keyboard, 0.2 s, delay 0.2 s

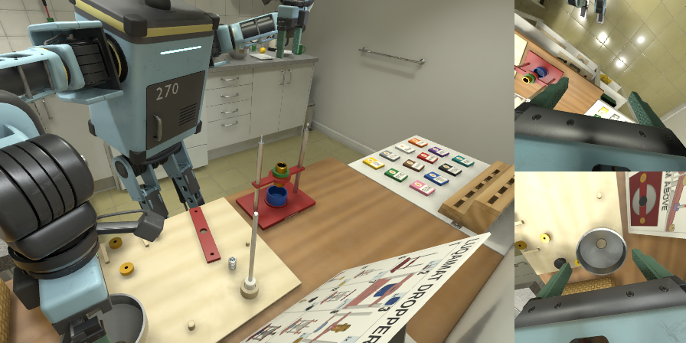R -184 352 175, -1 100 0, 59 1 -81, 110. L 106 139 889, 0 100 0, 49 0 87, 110. Base. Camera 488, 4 56 83, 100 -6 0

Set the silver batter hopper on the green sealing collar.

R> d1 f20 s2
